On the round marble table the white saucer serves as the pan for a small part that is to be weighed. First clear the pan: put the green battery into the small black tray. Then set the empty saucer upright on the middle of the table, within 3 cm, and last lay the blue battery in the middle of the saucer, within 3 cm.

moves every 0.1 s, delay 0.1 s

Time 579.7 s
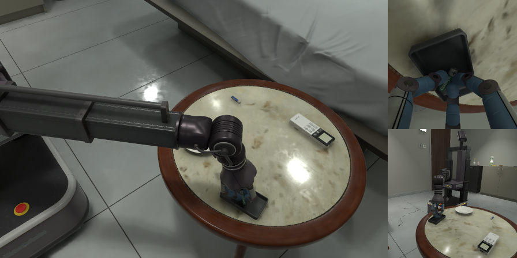C549 R535676344529596495595471511005t500484647i507504647m494504647e492618350

hold
hold
Rm507495495
Rt500504498i498498498m502498497
Rt500500499i505502499m494502499
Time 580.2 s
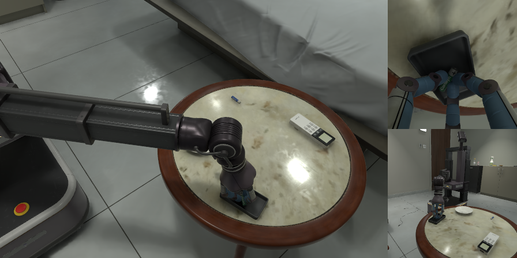C549 R535676344529596495595471511005t500484647i507505647m494505647e492618350

Rt500498500i508504500m491504500
Ri509504500m490504500
Rt500499500
Ri503502501m497502501
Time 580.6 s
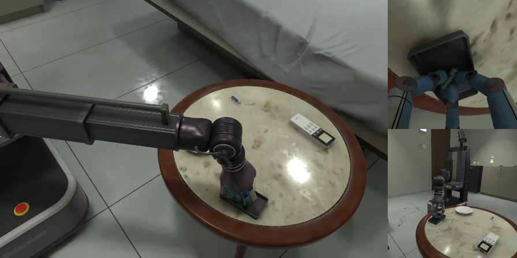C549 R535676344529596495595471511018t500482647i515508646m485508646e492618350

hold
hold
Rm501500500
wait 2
R500499500
R500493500e500493500
R500484500e500484500
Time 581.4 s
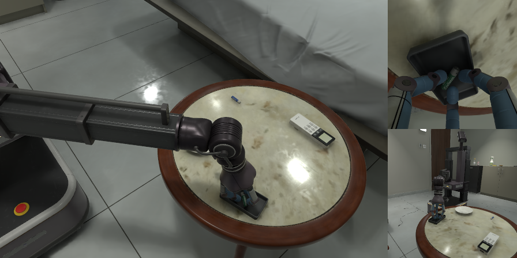C549 R535676344529596495595471511020t500482647i516509647m484509647e492617350

R500476500e500477500
R500473500e500473500
R500475500e500475499
R500483500e500483499
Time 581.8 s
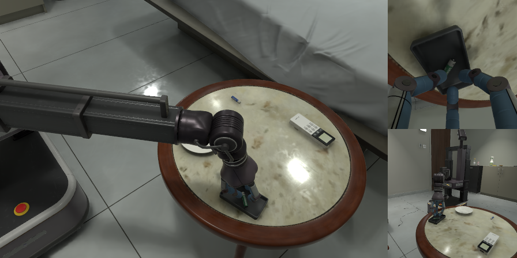C549 R535667344529596495595471511020t500482647i516509647m484509647e492609351

hold
hold
hold
Rt500499500m499500500
Rt500486503i512506503m488506503
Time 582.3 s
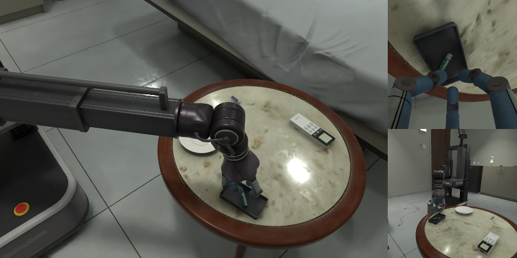C549 R535665344529596495595471511020t500482647i516509647m484509647e492607350

Rt500455505i539522504m461522504
Rt500430493i564537492m438536493
Rt500428480i562536483m439535484
Rt500454479i547527476m452528476
